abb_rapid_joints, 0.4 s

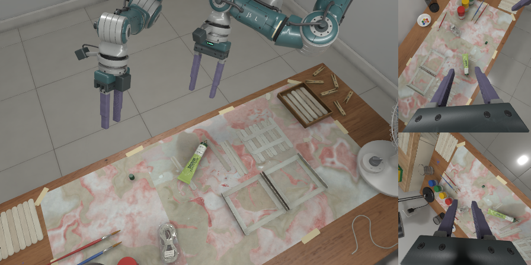R joints 40 25 -14 87 23 -95 -70, 481 -280 1061, 45 -7 -89, -88 15 -45, 34. L joints 65 -5 -85 101 37 -101 -94, 321 -87 1064, 48 -8 -87, -18 -98 0, 50. Torso joints 705. Camera 829 73 1670, -52 -18 -84, -30 96 -2
T_ROB_R: MoveAbsJ [39.7,25.2,-14.1,86.9,23.1,-94.9,-70.1], vmax, fine, tool0;
T_ROB_R: g_MoveTo 33.6;
T_ROB_L: MoveAbsJ [65.4,-5.2,-84.7,100.9,37.1,-101.2,-93.7], vmax, fine, tool0;
T_ROB_L: g_MoveTo 50.0;
Set_torso [705.4];

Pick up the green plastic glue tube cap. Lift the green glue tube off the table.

T_ROB_R: MoveAbsJ [40.1,25.2,-14.1,87.1,23.2,-95.5,-70.1], vmax, fine, tool0;
T_ROB_L: MoveAbsJ [65.7,-5.3,-84.4,101.1,37.4,-101.6,-93.7], vmax, fine, tool0;
Set_torso [661.1];
